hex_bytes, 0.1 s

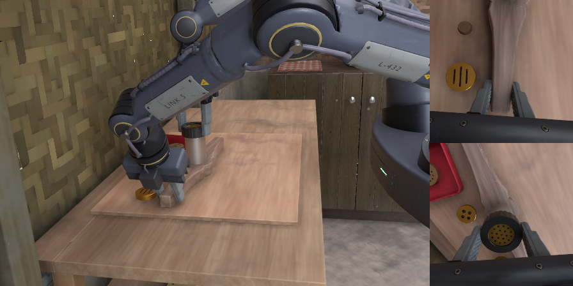R -60 273 946, 0 100 0, 82 0 -57, 57. L -106 363 793, 15 86 48, 96 0 -29, 29. Base. Camera 390, -1 31 95, 100 5 0

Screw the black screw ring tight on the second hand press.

8018027FB80380184392F800800800800800800FF7800800800
